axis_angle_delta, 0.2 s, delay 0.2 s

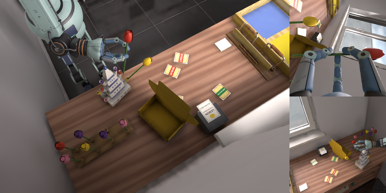R 560 184 349, 57 80 -20, 35 -1 94, 19, tips 0 -23 146, 20 10 147, -6 3 143. Base. Camera 984 46 1007, -32 16 -93, 52 86 -3

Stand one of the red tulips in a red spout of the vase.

position: -5.9 3.1 -4.4; rotation: -0.99 -0.16 0.03 7.9; gripper: 0.4; thumb: 0.0 0.0 0.0; index: -0.1 0.1 0.0; middle: 0.3 -0.2 -0.2
